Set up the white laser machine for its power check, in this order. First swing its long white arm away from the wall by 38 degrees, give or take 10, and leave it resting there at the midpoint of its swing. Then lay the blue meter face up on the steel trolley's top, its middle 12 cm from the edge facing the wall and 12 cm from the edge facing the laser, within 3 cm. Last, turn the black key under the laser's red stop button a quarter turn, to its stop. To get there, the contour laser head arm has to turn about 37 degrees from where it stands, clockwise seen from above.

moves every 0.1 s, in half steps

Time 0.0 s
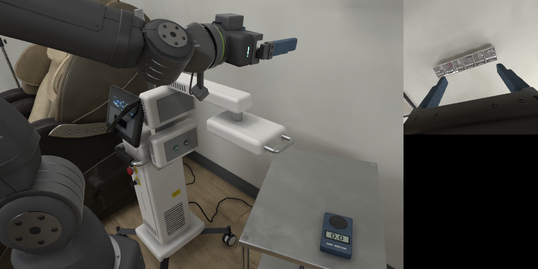C530 R530531390576510564436492577110

hold
R501506502494496499500
R501512504486492496500
R502520506476486494500
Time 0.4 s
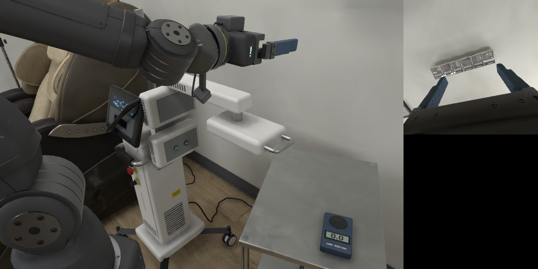C530 R530533391574512566434496575110

R501528507469480494500
R500534510462474495500
R500540510455470493500
R501544507451466494500
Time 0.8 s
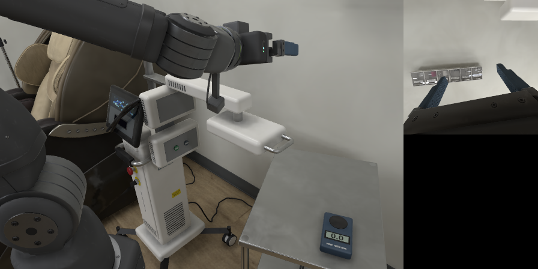C530 R531541393560531574420523556110

R498546504448464494500
R497544500449464495500
R499544498448460496500
R497542497449460495500
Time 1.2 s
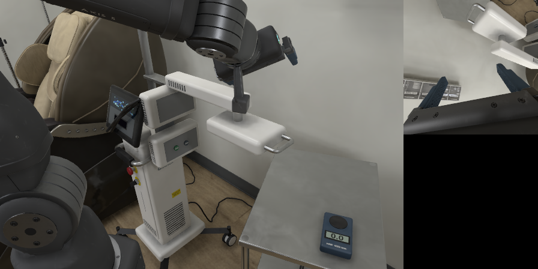C530 R530550393541557571411541519110

R496540495449460495500
R496536495452460495500
R501532494451458494500
R502528496454456491500
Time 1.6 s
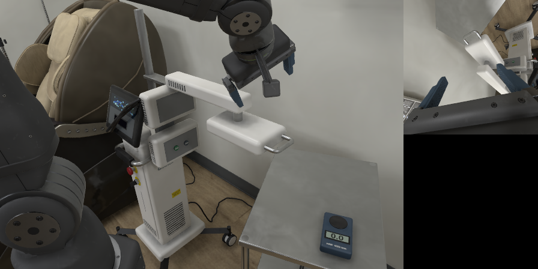C530 R530558392525579556414545475110

R505524496455454490500
R506522498459452488500
R507520499463450484500
R508518501469448481500
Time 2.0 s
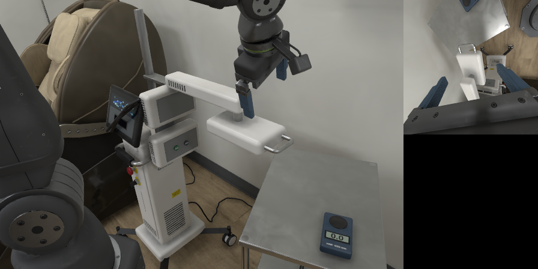C530 R531562392517591538436540434110

R511516504473448480500
R512514508475446479500
R512512508478444479500
R513512510482444478500
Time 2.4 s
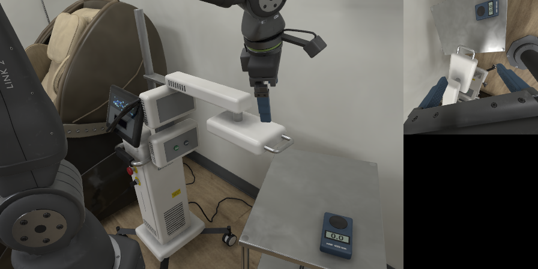C530 R534565393518594529475533409110

R515516511484442477500
R515518511483442480500
R516522513483442480460
R516526513483444480460
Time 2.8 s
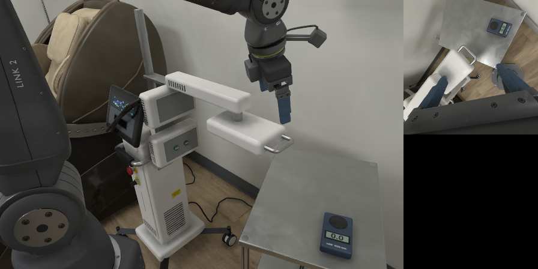C530 R537569396521594526516523404110

R514530514483444480460
R516538516482446481500
R518546516484452484460
R517552514489464486460
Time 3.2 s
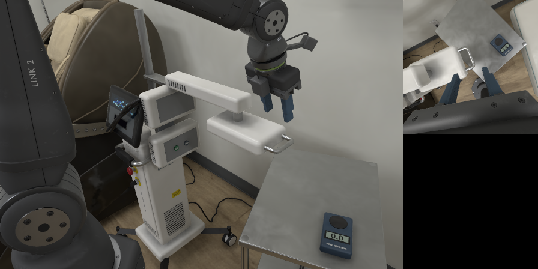C530 R540577399524594523555506417051

R517554514492476491476
R513548513495486494500
R510540510497494497500
R505524506
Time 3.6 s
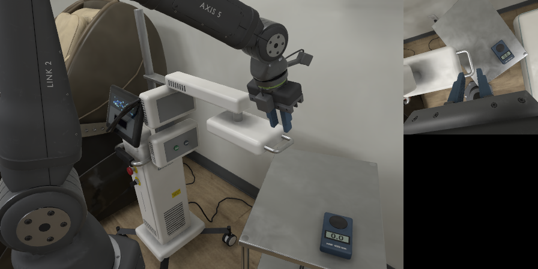C530 R543588402526594522565500424027

R503512503
R500502500500500500500
hold
hold
R504512502
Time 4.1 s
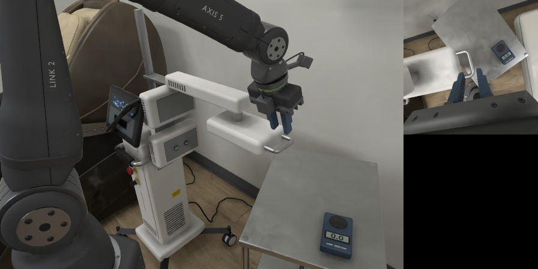C530 R544589402526594522565500424027

R509530508
R513548513
R517556514
R516558513
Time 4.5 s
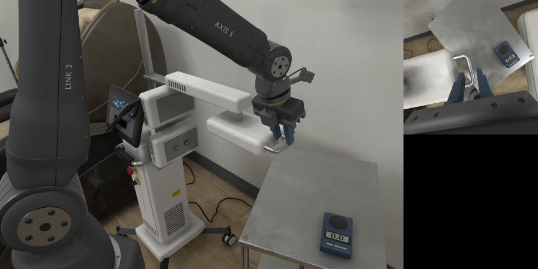C530 R546598404526594522565500424027

R512548511
R510538510
R508528506
R505516503
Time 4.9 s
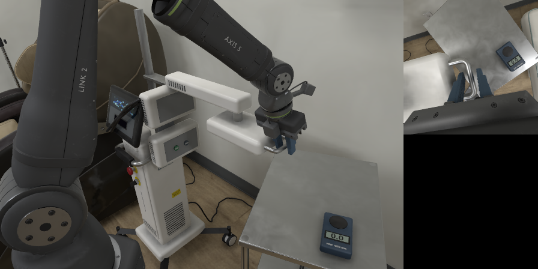C530 R549607406526594522565500424027

hold
hold
R500500500500500500473
hold
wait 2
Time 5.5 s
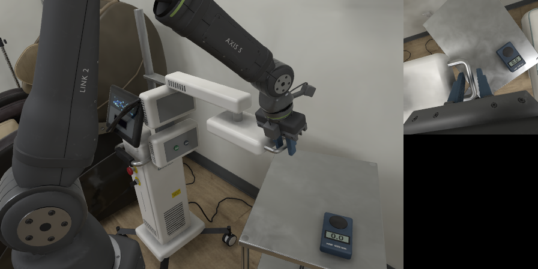C530 R549608407526594522565500424017

hold
hold
hold
hold
R491500492500504500500
